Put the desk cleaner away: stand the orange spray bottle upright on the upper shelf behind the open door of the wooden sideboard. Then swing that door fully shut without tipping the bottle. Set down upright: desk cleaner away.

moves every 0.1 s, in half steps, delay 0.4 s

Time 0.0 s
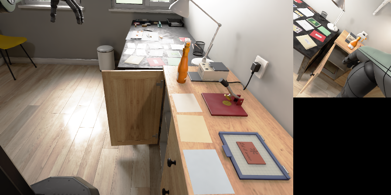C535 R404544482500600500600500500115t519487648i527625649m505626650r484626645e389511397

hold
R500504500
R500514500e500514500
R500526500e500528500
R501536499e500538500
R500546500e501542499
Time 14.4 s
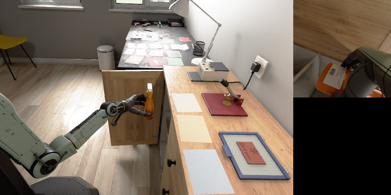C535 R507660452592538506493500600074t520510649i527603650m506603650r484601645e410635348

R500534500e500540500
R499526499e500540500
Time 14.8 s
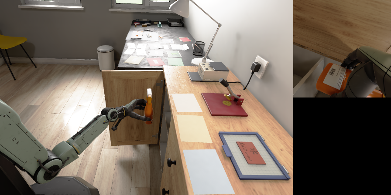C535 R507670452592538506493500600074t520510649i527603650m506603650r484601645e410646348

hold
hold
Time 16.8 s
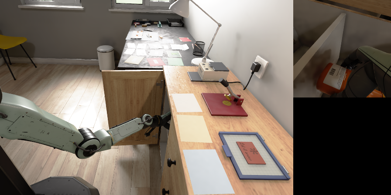C535 R562686443589538477525500597074t520510649i527603650m506603650r484601645e441639370

hold
hold
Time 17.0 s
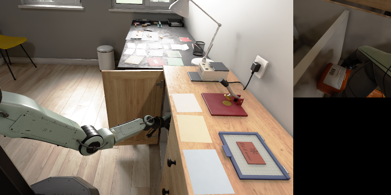C535 R564690443589538476525500597074t520509649i527603650m506603650r484601645e445636373

R499504499t499521499i500488500m500494500r501497500
Rt500507500i500496500m500498500r500499500
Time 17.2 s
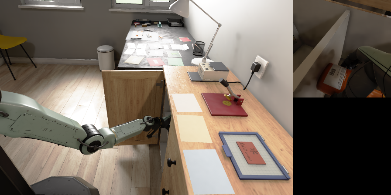C535 R564690443589538477525500597074t519510649i527603650m506603650r484601645e445636373

Rt501500500i500501500m500501500r500501500
Rt501500500
R500504500t501500500i500501500m500501500r500501500
Ri500501500m500501500r500501500
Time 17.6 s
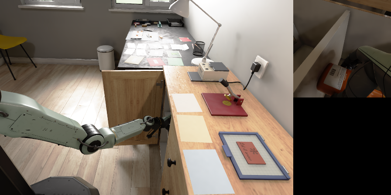C535 R564690443589538477525500597076t519508649i527603650m505603650r484601645e445636373

Rt500498500i500503500m500503500r500503500
Rt500494500i500506500m500506500r500508500
Rt500490500i500509500m500509500r500511500
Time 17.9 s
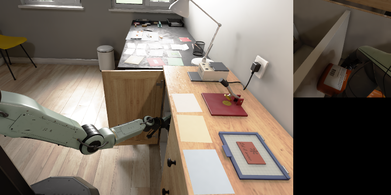C535 R564690443589538477525500597078t519507649i527604650m505604650r484602645e445636373

Rt500493500r500508500
Rt500497500i500503500m500503500
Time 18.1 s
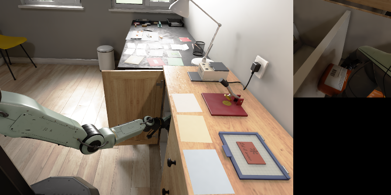C535 R564690443589538477525500597079t519507649i527604650m505604650r484603645e445636373

hold
R497500500t500499500i500502500m500502500r500502500
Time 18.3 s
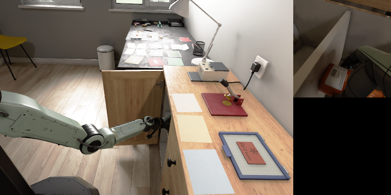C535 R564690443589538477525500597087t519503649i527609650m505609650r484609645e445636373

R484498504t500495500i500505500m500506500r500506500
R467498509i500505500
